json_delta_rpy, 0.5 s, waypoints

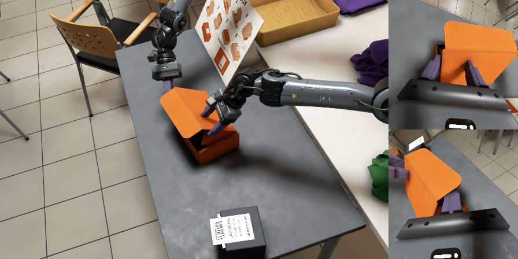R 563 -311 139, 40 71 -58, 80 -58 -16, 0. L 513 -129 154, 50 -30 -81, -24 -95 21, 60. Base. Camera 836 515 1052, -24 -57 -79, -85 51 -11

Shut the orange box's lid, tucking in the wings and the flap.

{"right": {"position": {"x": 8.1, "y": -1.5, "z": 17.2}, "rotation": {"roll": 0.0, "pitch": 0.0, "yaw": -0.5}}, "left": {"position": {"x": 0.1, "y": 0.0, "z": -2.5}, "rotation": {"roll": 0.2, "pitch": 0.2, "yaw": -0.1}, "grip": 0.63}, "base": {"forward": 0.1, "left": 0.1, "turn_left": 0.0}}
